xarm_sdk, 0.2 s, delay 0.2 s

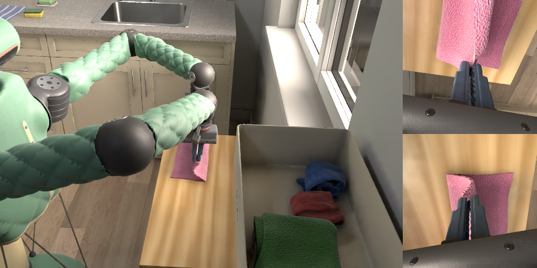R 578 305 90, -7 -2 -100, -93 -36 7, 5. L 515 498 88, -7 -2 -100, -97 -23 7, 4. Camera 897 -751 933, -23 79 -56, 96 29 3
right.set_servo_cartesian([577.7, 305.0, 90.4, 175.9, 0.6, -69.1])
right.set_gripper_position(36)
left.set_servo_cartesian([514.9, 498.2, 88.1, 175.7, 0.1, -76.4])
left.set_gripper_position(33)

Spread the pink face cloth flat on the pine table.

right.set_servo_cartesian([556.8, 300.2, 64.5, 176.0, 0.6, -69.1])
right.set_gripper_position(46)
left.set_servo_cartesian([490.2, 493.0, 62.7, 175.7, 0.1, -76.4])
left.set_gripper_position(43)
